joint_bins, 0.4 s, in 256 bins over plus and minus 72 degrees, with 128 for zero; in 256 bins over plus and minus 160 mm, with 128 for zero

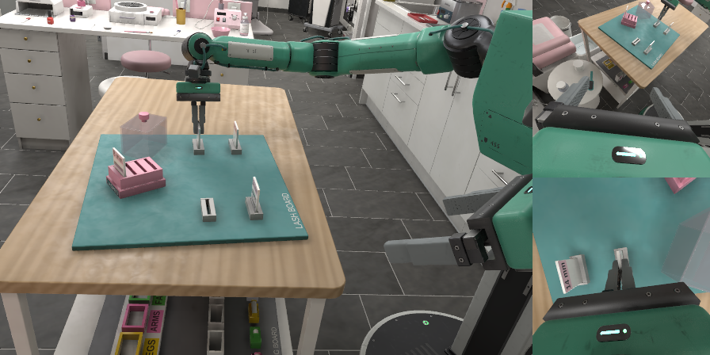R joints 45 63 -34 67 -91 92 -79, 605 -588 71, 10 36 -93, 96 -28 0, 4. L joints 59 39 -27 93 -83 86 -30, 657 199 313, 20 -78 -59, -96 -28 5, 110. Torso joints 641. Camera 1009 443 573, -45 -74 -50, -88 47 10

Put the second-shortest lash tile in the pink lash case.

130 129 128 129 128 130 129 0 128 128 128 128 128 128 128 255 128
